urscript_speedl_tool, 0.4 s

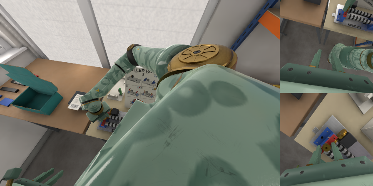R -218 587 224, -1 100 2, 73 -1 68, 33. L -343 516 -39, 9 88 47, 98 0 -19, 32. Base. Head -60 55. Camera 669, 0 82 57, 100 0 0

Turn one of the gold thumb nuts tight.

speedl(in_tool([0.005, 0.000, -0.002, 0.01, 0.00, -2.05]), a=5) # right
rq_move(178) # right
speedl(in_tool([0.000, 0.000, 0.000, 0.00, 0.00, 0.00]), a=5) # left
rq_move(181) # left
set_base([0.000, 0.000, 0.000])
set_head([0.00, 0.00])
